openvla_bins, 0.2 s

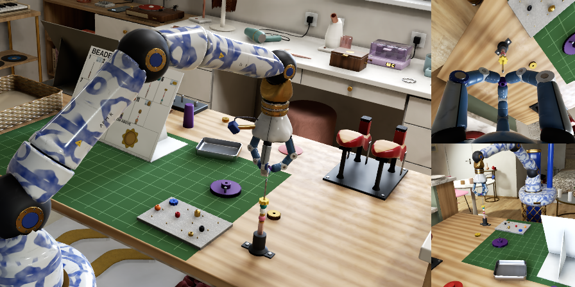R 120 65 1305, -6 91 42, 31 -38 87, 12, tips 0 -14 132, 11 6 132, -12 6 132. Camera 815, 7 -91 -42

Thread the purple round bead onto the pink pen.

126 134 130 128 128 128 0 128 128 128 128 128 128 128 128 128
